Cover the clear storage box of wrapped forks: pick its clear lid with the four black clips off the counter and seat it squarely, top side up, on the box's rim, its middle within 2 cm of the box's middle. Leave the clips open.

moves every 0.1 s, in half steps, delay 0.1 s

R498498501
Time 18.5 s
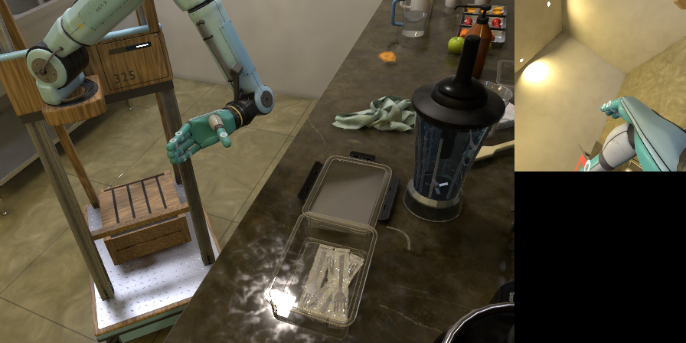C539 R459632433499492400400506501096t515488623i521606624m504606625r487607622l472604602e443557501

hold
Ri501500500r500489501l500498501
Ri502500500m501500500r500458494l502476507
Rm502500500r502437467l506446496
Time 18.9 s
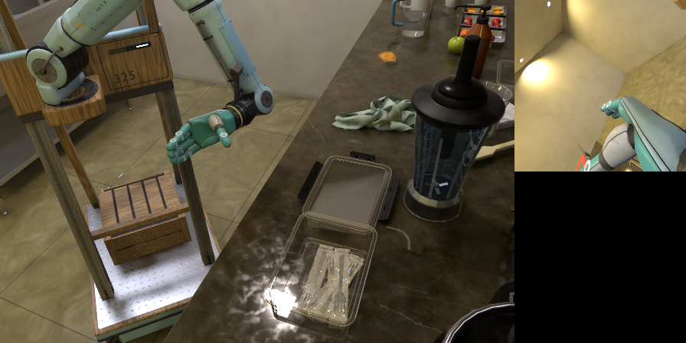C539 R459632433499492400400506501096t515488623i522605624m504606625r487600622l472602603e443557501

Rm502500500r503449447l507439468
Ri501500500r502476456l505461455
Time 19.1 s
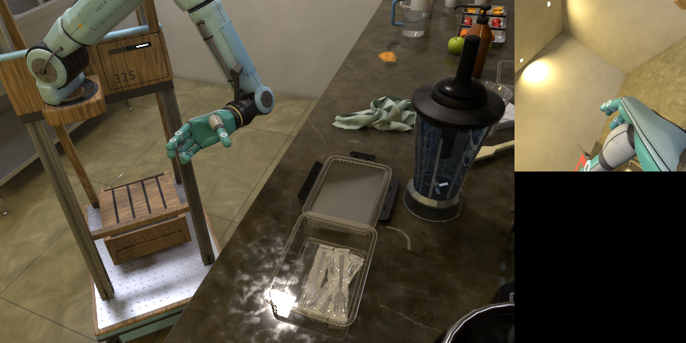C539 R459632433499492400400506501096t515488623i523605624m505606625r488551603l476563606e443557501

Rr501496479l501489465
Rl500501483
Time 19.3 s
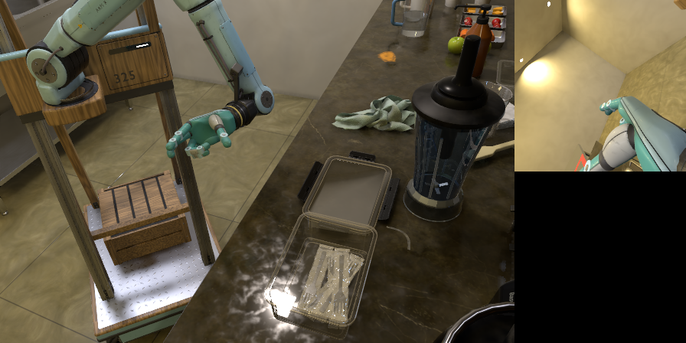C539 R459632433499492400400506501096t515488623i523605624m506606625r490540572l479538570e443557501

Ri500498501r500501495
R499500503499498503500t500504501i500493501m500496500r500501496l501500497
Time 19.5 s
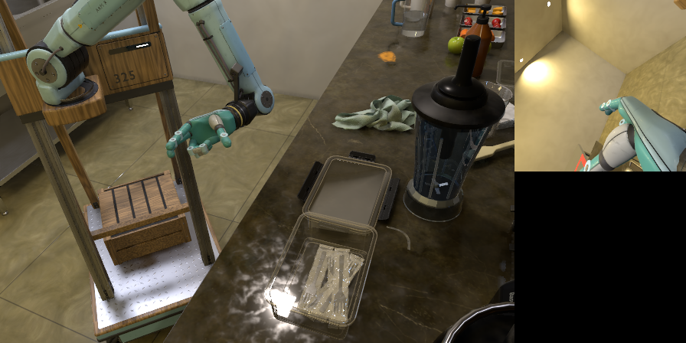C539 R459632433499492400400506501096t515488623i524605624m506606625r490539570l478539562e443557501

R505504507499494506500t500507501i500490501m500493500
R511510512497488514500t500510501i500489500m500490500
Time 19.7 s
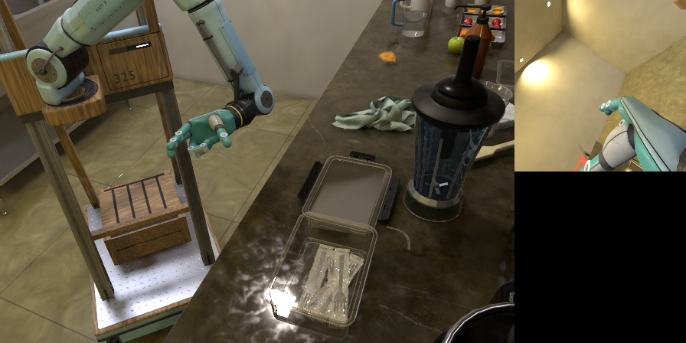C539 R459632433499492400400506500096t515490624i524600626m506604625r490540567l479539560e443557501

R518516519496484522500t500510501i500490500m500489500
R525520522496478529500t500510500i500490500m500489500
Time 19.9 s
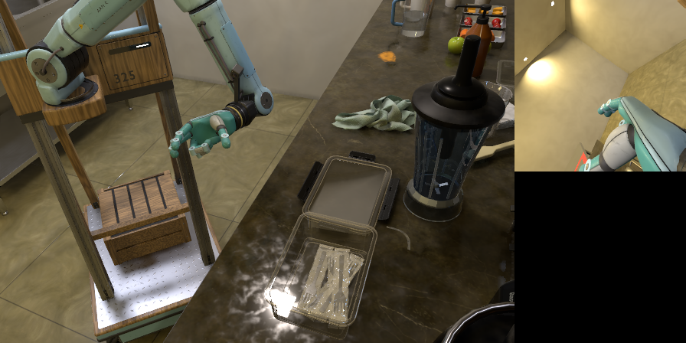C539 R460634434504491400400501496084t515496624i524593625m506598625r490540566l479539560e445559503

R530522526495476535500t500511500i500489500m500489500
R531524527495474535500t500511500i500489500m500489500
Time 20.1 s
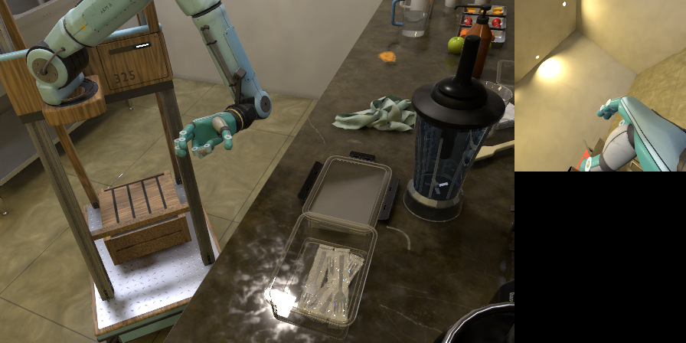C539 R463635436511491401401492490071t515503625i524587626m506591625r490540566l479539560e447562505

R532526529495474538500t500511500i500489500m500489500e531538552
R532526529495472538500t500511500i500489500m500489500e530538562
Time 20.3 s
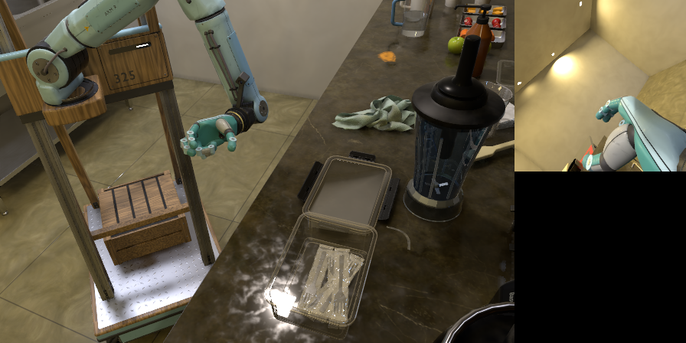C539 R466638438520491402403481482057t515509625i524580626m506584625r490540566l479539560e449565508

R532526529495472538500t500510500i500489500m500489500e527536557
R531524527493472536500t500510500i500489500m500489500
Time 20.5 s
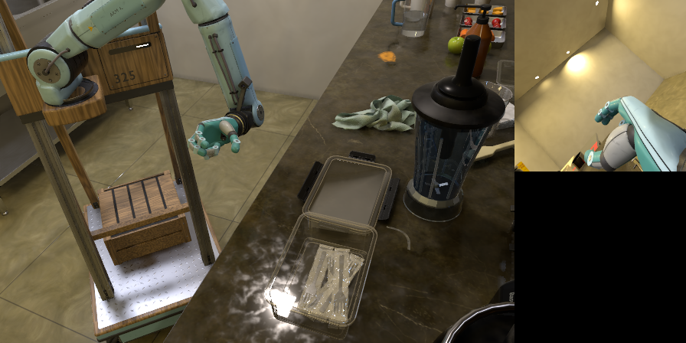C539 R470640441529492405408469475044t515516625i524573626m506577625r490540566l479539560e452568514

R530526526495474535500t500510500i500494500m500489500
R533524526495474538500t500510500i500495500m500495500
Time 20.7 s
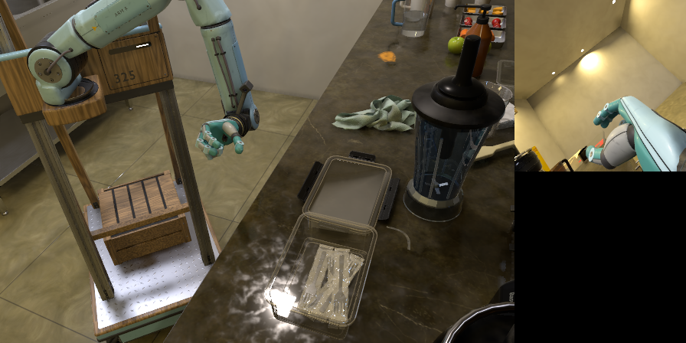C539 R473643443538494408415459468031t515522625i524566626m506570625r490540566l479539560e454571516

R533524526495474538500t500504500m500495500
R534524528495472538500t500504500
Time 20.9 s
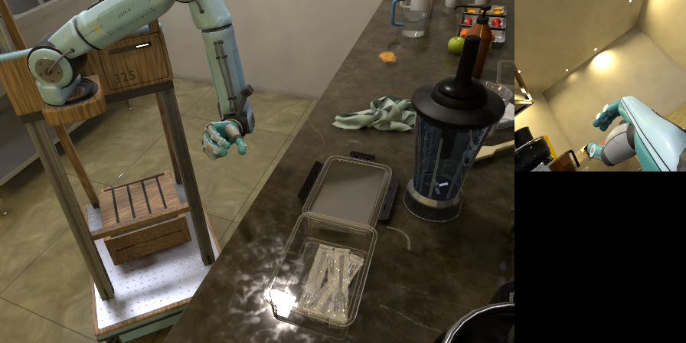C539 R476645445545497411423449462022t515528625i524564626m506566625r490540566l479539560e455573519

R533524526496472537500t500504499i500497499m500497499r500500499l500500499
R533524526496472537500t501512497i499494498m500494498r500500497l500500498
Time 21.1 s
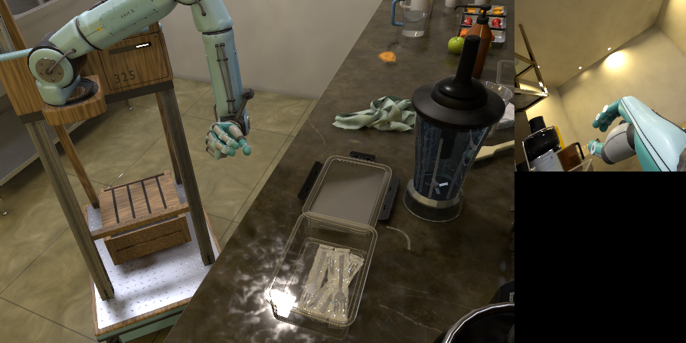C539 R480648448552501415432440457019t515529625i524563626m506564625r490540566l479539560e456575521

R533522526495472538500t500502500i500499500m500499500r500500499l500500499
R533522526495472538500t500498501i500502501m500501501r500500501l500500501
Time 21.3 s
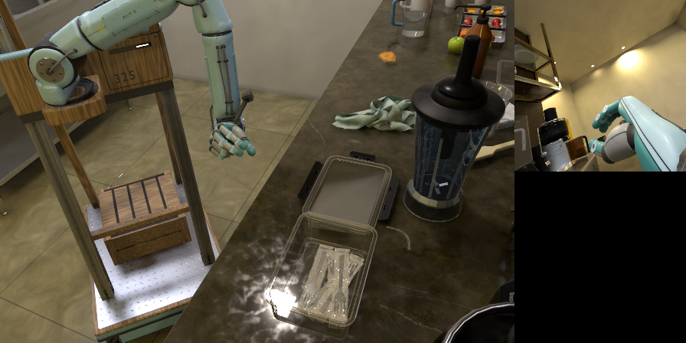C539 R483650450559507419443432453010t516535623i523559624m506561624r490540565l479539559e456577523

R533522526495472538500t499495501i501504501l500500501
R534524525495472538500r500500501
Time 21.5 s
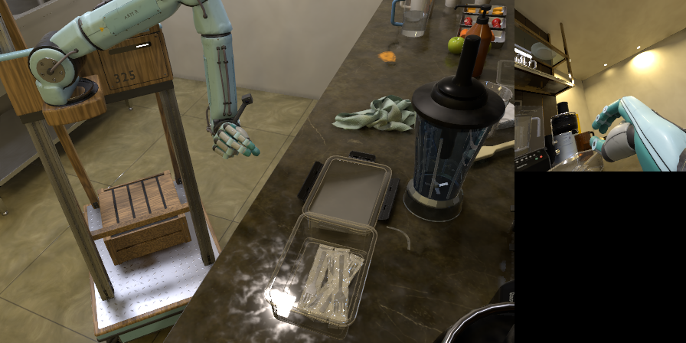C539 R486652452564513425456425450014t515532624i523561625m506562625r490540566l479539559e457577525

R534524525493472536500
R534522525495474535500
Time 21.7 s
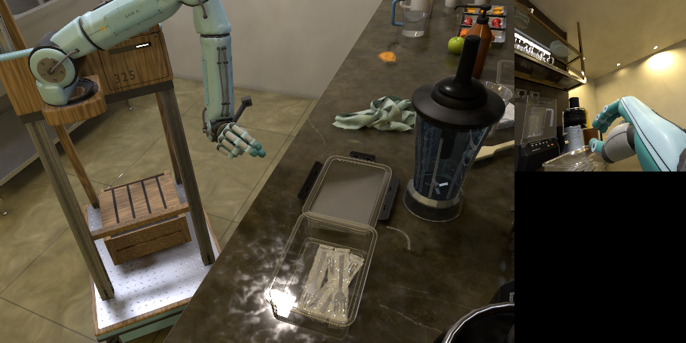C539 R490655455569519430469420448017t515531624i524563625m506563625r490540566l479539560e457578527

R534522525496474537500
R535520527496472537500
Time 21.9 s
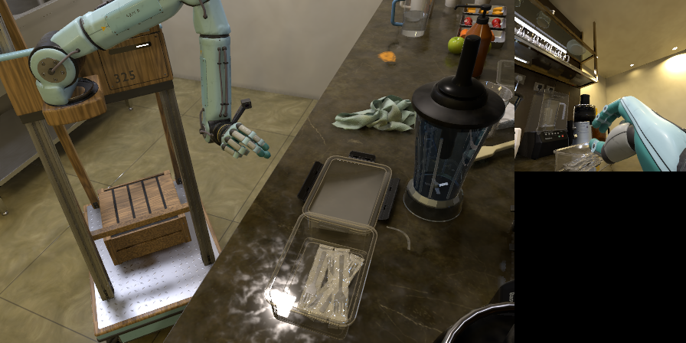C539 R493657457572525435482417448017t515531624i524563625m506563625r490540566l479539560e457578529

R535522527495472538500e495494525
R536520524495472538500e494492523
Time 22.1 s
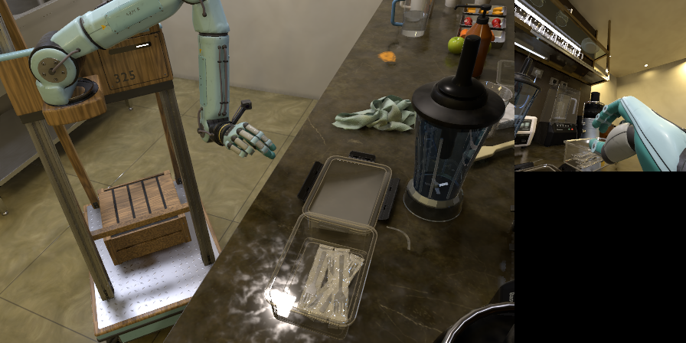C539 R497660460574533441496415448017t515531624i524563625m506563625r490540566l479539560e456578531

R537522525495472538500
R536520524495472538500
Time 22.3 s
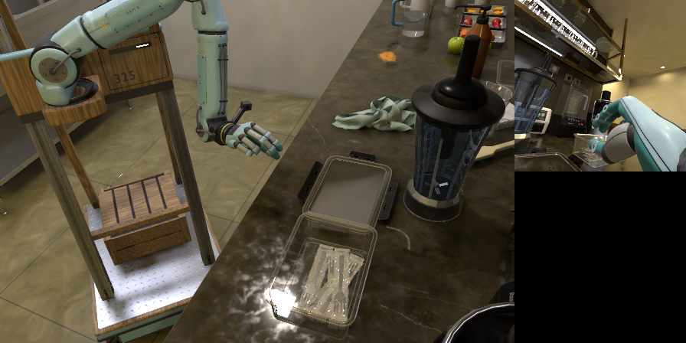C539 R500662462574540446510414450017t515531624i524563625m506563625r490540566l479539559e456577533

R537522525495472538500
R537522525496472537500
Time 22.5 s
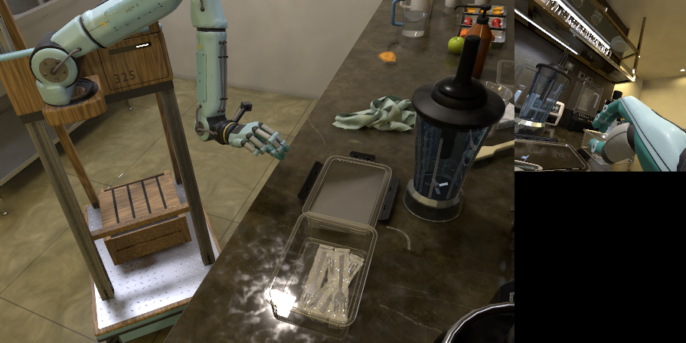C539 R503665464573548452524415453017t515531624i524563625m506563625r490540566l479539560e455576534

R537522525496474537500
R534520525495474535500
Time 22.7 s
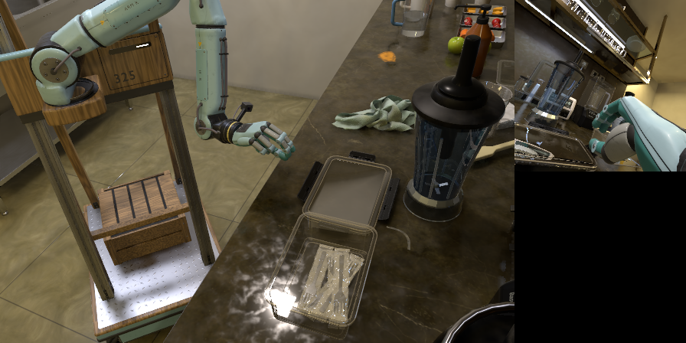C539 R507667467571555457537418457017t515531624i524563625m506563625r490540566l479539560e454574534

R533518523496476532500
R525514519497480527500
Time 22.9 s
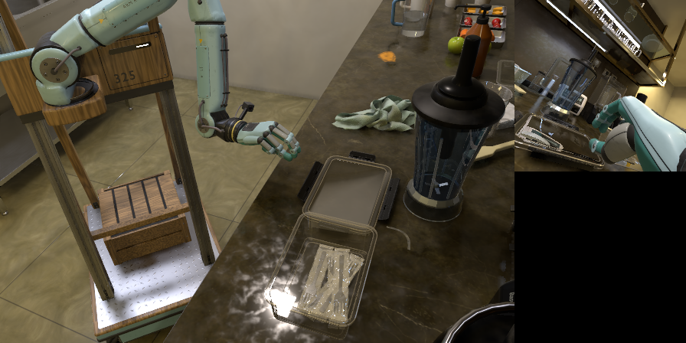C539 R510669469568562461549422461017t515531624i524563625m506563625r490540566l479539560e454573535

R519508514496486519500
R511504509499492513500
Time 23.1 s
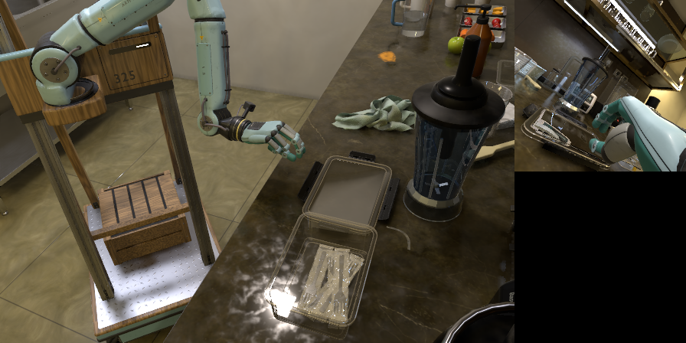C539 R512671471565567464557426465017t515531624i524563625m506563625r490540566l479539560e453571535

hold
R501498502501498502500
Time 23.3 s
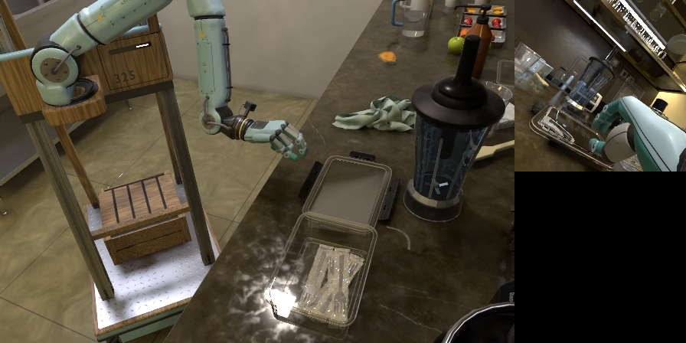C539 R513672471563569465561428467017t515531624i524563625m506563625r490540566l479539560e453571535

R498498501
hold
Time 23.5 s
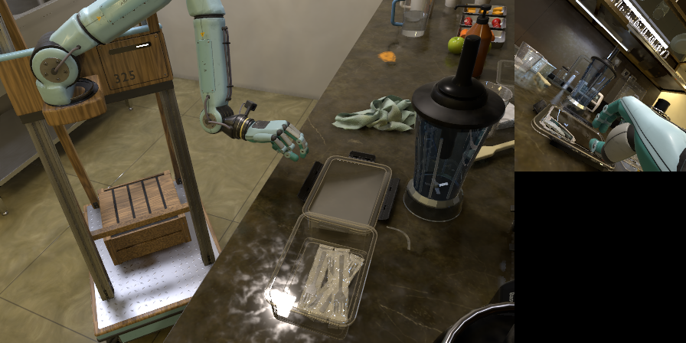C539 R513672472563570466561428467017t515531624i524563625m506563625r490540566l479539560e453570535

hold
hold
hold
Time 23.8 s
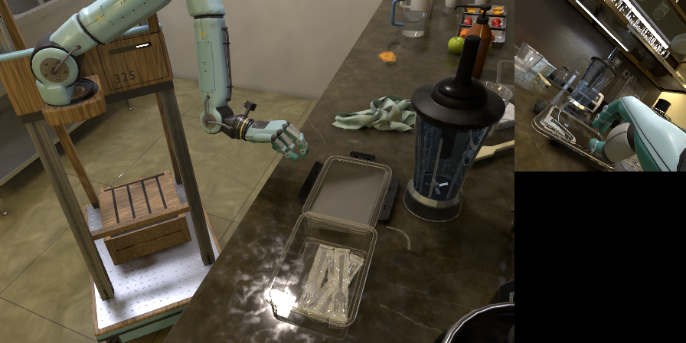C539 R513672472563570466561428467017t515531624i524563625m506563625r490540566l479539560e453571535

R496496501
hold
hold
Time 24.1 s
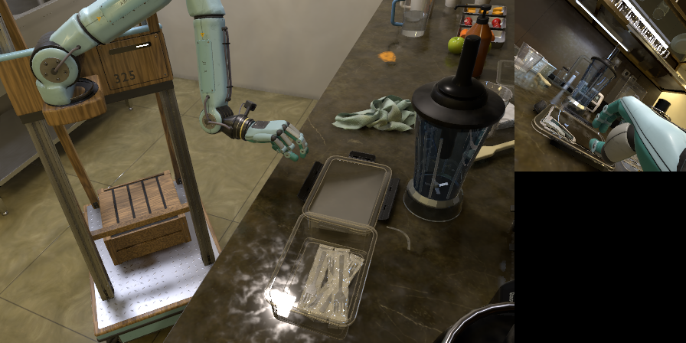C539 R513672472563569466561428467017t515531624i524563625m506563625r490540566l479539560e453570535

hold
R498510497499498498500
R494526492497496495500e521542495
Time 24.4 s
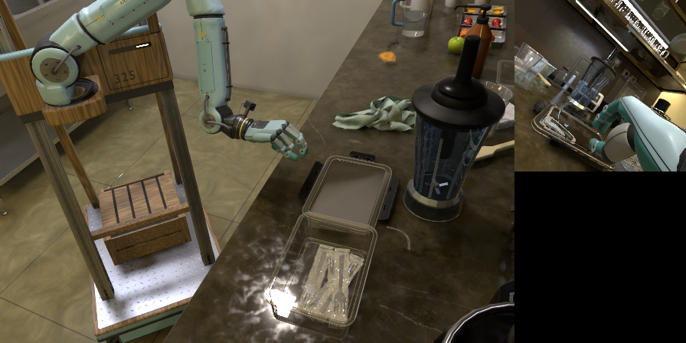C539 R513671472563569466561428467017t515531624i524563625m506563625r490540566l479539560e453571535

R493550486497492492500e533572484
R494562480496488491500e539590475
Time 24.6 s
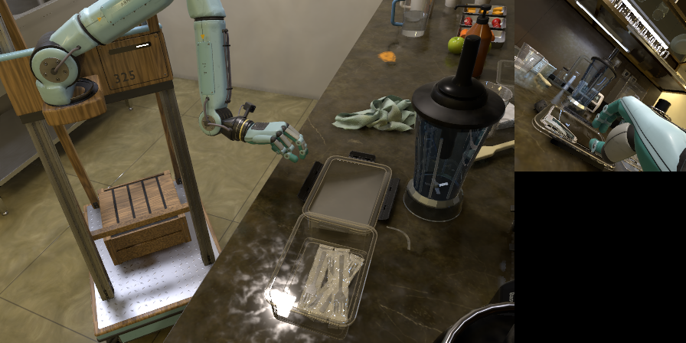C539 R513674471565568466561427469017t515531624i524563625m506563625r490540566l479539559e455576534

R501560477496488491500
R511548478
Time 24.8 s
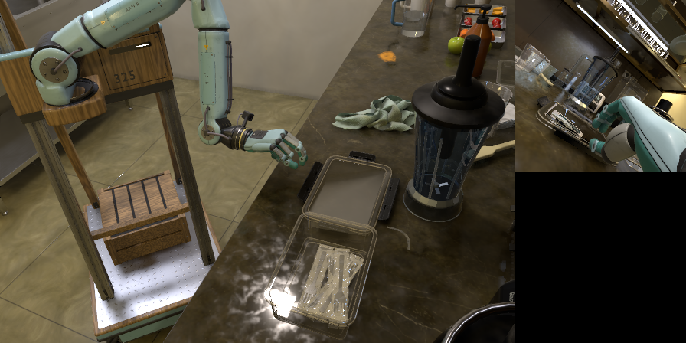C539 R512680469568566468560425472017t515531624i524563625m506563625r490540566l479539559e459584531

R522528482498496497500
R526512485
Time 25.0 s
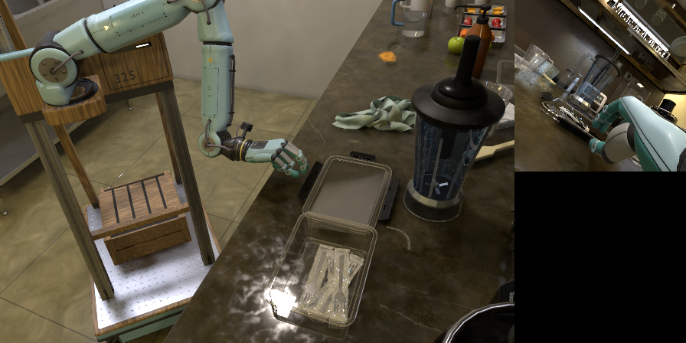C539 R514684467570564469559424474017t515531624i524563625m506563625r490540566l479539560e460589529

R528502488
R524498489
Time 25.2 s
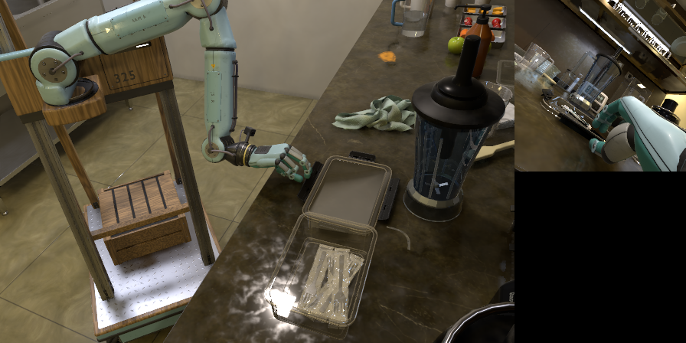C539 R517685466570564469559423474017t515531624i524563625m506563625r490540566l479539560e461589528

R516498491
hold
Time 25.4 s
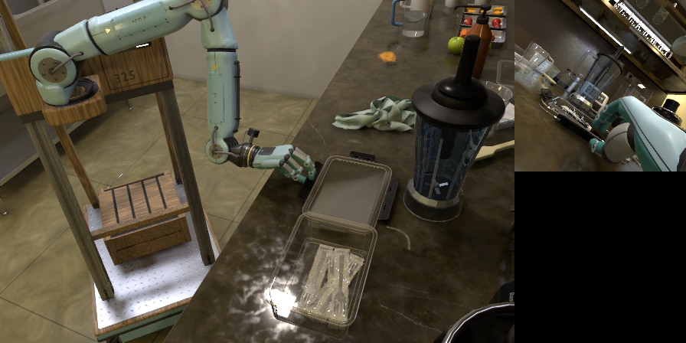C539 R519685465570564469559423474017t515531624i524563625m506563625r490540566l479539560e461590528

hold
Rt500501500i500498500m500498500
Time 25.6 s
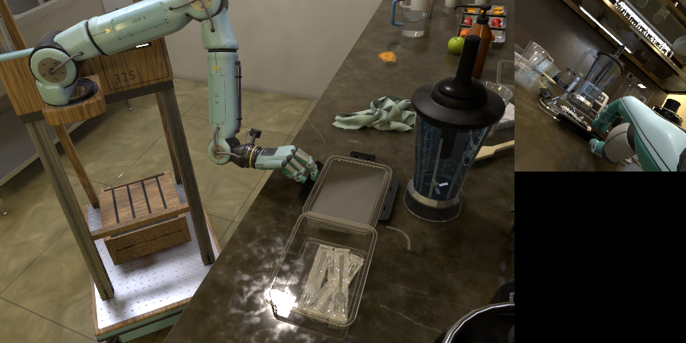C539 R519685464570564469559423474017t515531624i524563625m506563625r490540566l479539560e461590527

Rt500505500i500495500m500495500
Ri500495500m500495500
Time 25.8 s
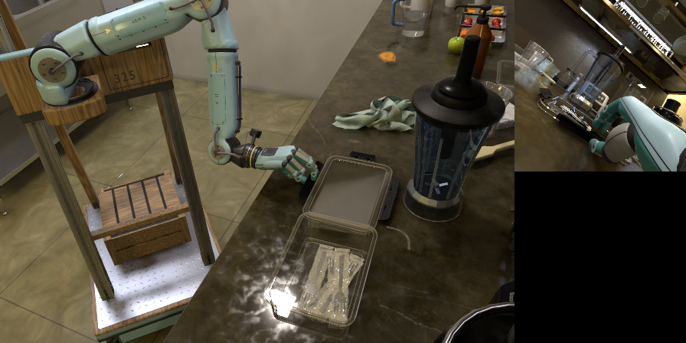C539 R519685464570564469559423474014t515531624i524561626m506561626r490540566l479539560e461590527

Rt500502500i500494500m500494500
Rt500498500i500494500m500494500
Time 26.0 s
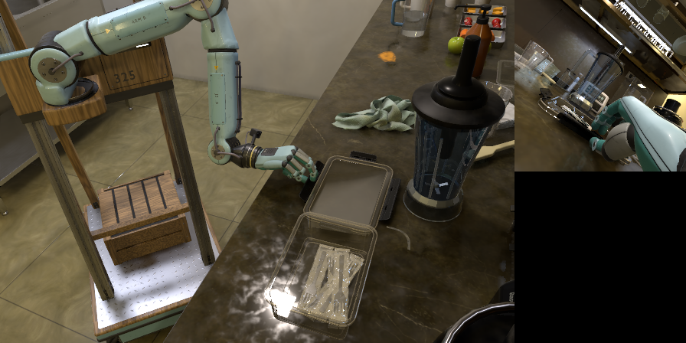C539 R519685464570564469559423474009t515534624i524558626m506557626r490540566l479539559e461590527

Ri500494500m500494500
Rt500502499i499498499m500499499
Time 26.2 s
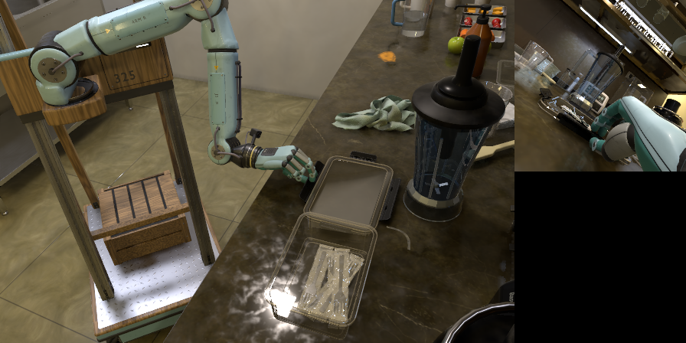C539 R519685464570564469559423474007t515532624i524554626m506553626r490540566l479539559e461590527

Rt501509498i499497498m500498498r500500499l500500499
Rt501516496i498495498m500495497r500500497l500500497
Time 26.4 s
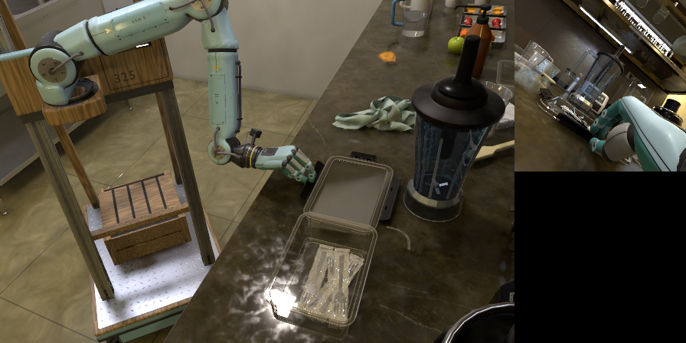C539 R519685464570564469559423474003t515534624i523552625m506553625r490540566l479539559e461590527

Rt502521493i498492497m500491496l501500497
Ri498491496r500500497
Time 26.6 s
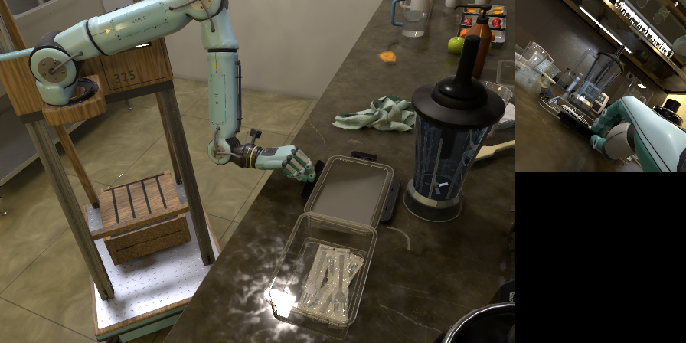C539 R519685464570564469559423474000t515538623i523552625m506552624r490540564l479539557e461590527

Rt502518493i498490496m499491496r500500497l501501498
Rl501501498
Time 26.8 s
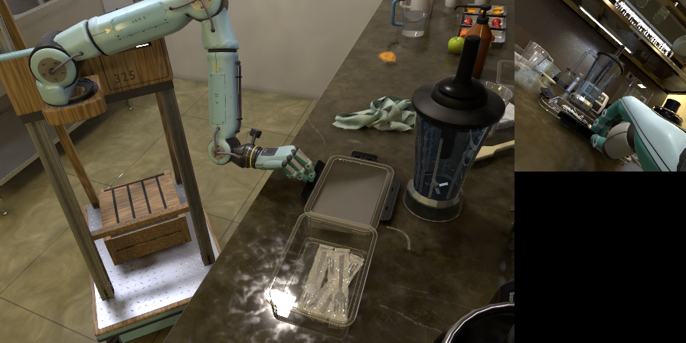C539 R519685464570564469559423474000t516538624i523551625m507551624r490540562l479539556e461590527

Rt502519493r500500497l500500498
Rr500500497l500500498
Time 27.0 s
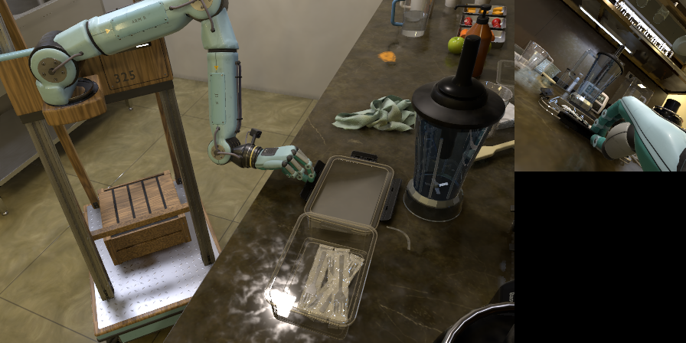C539 R519685464570564469559423474000t515538624i523551625m507551625r490540561l479540555e461590527

hold
Rm499492495r500501497l500501498
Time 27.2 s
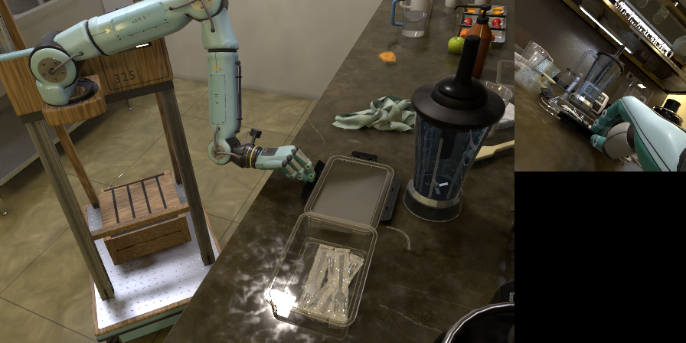C539 R519685464570564469559423474000t515538624i523551625m507551625r490540559l479540553e461590527

hold
R498494501
R498480501r499501499l500501499
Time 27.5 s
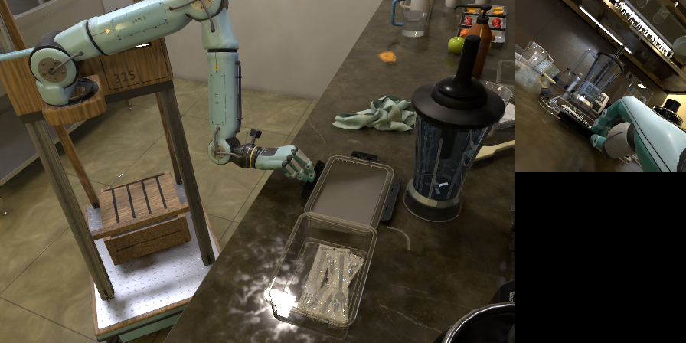C539 R519685464570564469559423474000t516538624i523551625m507551624r490541557l479541552e461590527

R498460501
R503434498
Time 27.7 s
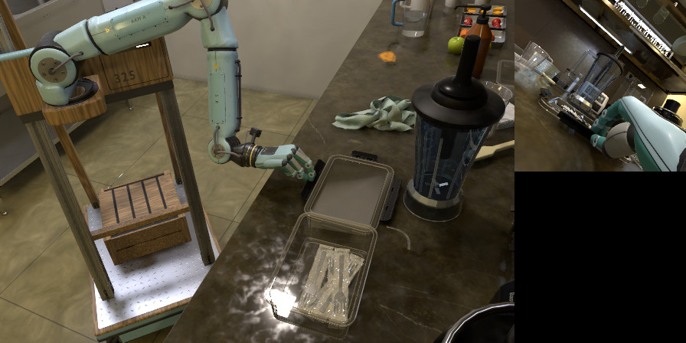C539 R519683464570564469559423474000t516538624i523551625m507551624r490541557l478541552e460587528

R509412496501500502500r500502499e471422508
R522392490502500503500e461406507
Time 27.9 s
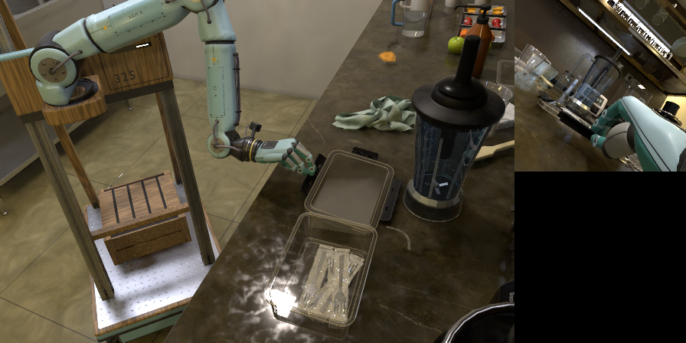C539 R520676464570564469559423474000t516538624i523551625m507551624r490542556l478542551e458581528

R533378487503500505500e452396504
R539370483503500505500e445394501
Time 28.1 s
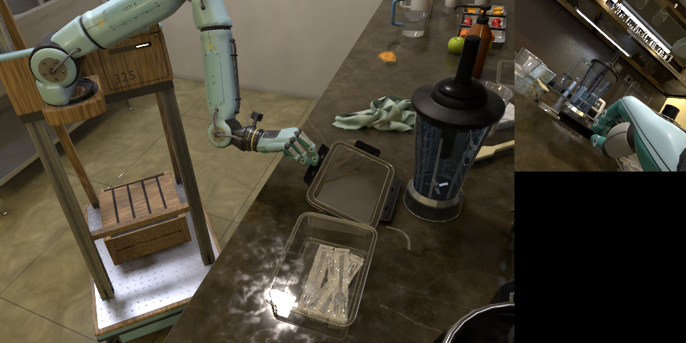C539 R523666463569566470560425474000t516538624i523551625m507551624r490543556l478542551e454572529

R539366483503500505500e440396500
R535364483502500506500e436400498
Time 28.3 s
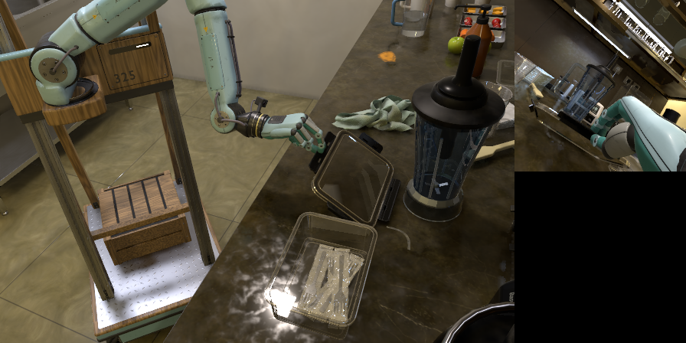C539 R527655461568567471561426473000t516538624i523551625m507551624r490543556l478542551e449563529

R530362484502500506500e432402496
R525362487502500506500e427406497
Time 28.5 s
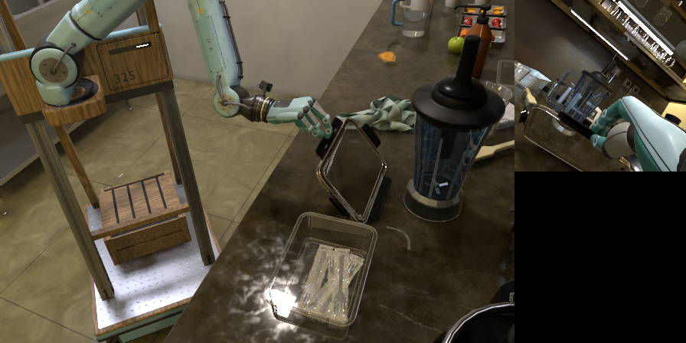C539 R530643460567569471563427472000t516538624i523551625m507551624r490543556l478542551e443554528

R520362486502500506500e425414494
R516364474502500506500e427422482
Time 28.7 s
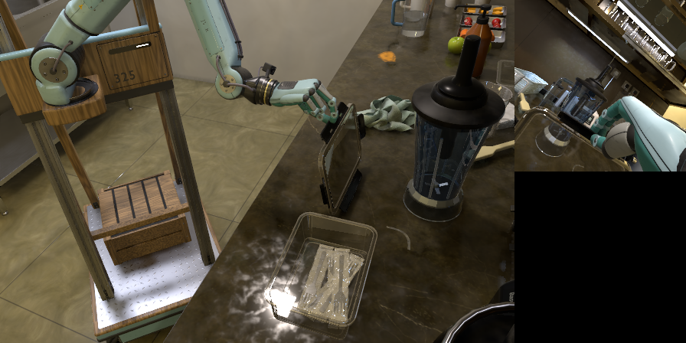C539 R532632459565570472564429472000t516538624i523551625m507551624r490543556l478542551e437546528

R514374454503500508500e436436467
R513400420506500508500e457458445
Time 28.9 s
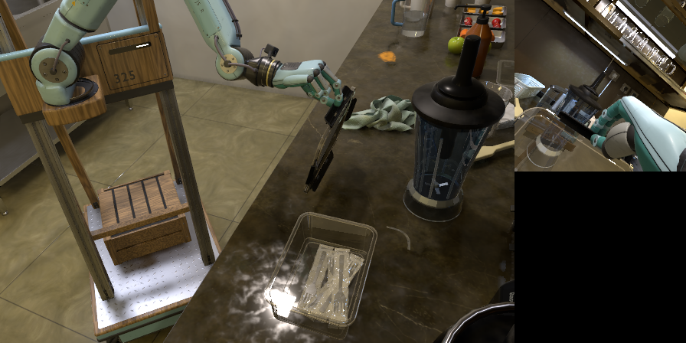C539 R533620455564572472566430472000t516538624i523551625m507551624r490543556l478542551e431540525

R512432394506500508500
R510462374504502509500
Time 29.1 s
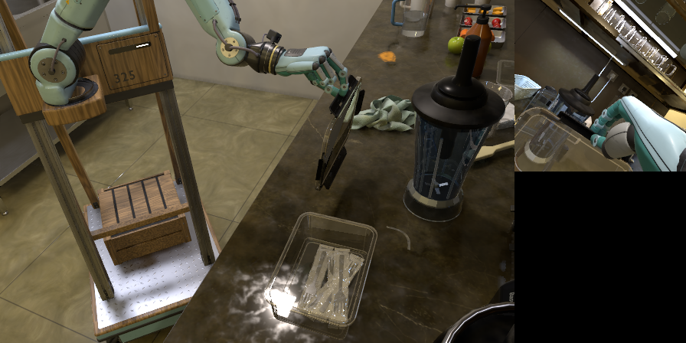C539 R535614447562574474568433470000t516538624i523551625m507551624r490543556l478542551e428538519

R507482366504502509500
R506492365504500509500
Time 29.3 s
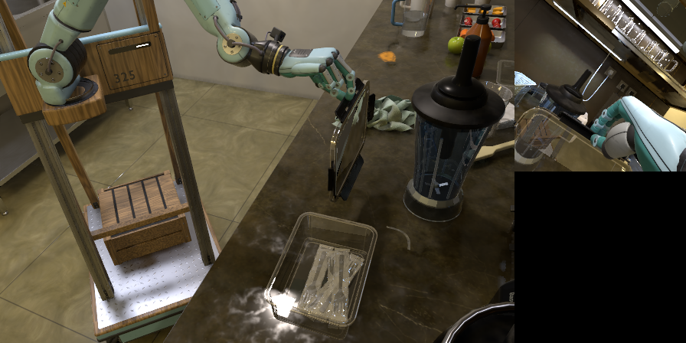C539 R536612435559576474570435469000t516538624i523551625m507551624r490543556l478542551e429539511

R507496362504500509500e508532395
R507496362504500509500e507538393
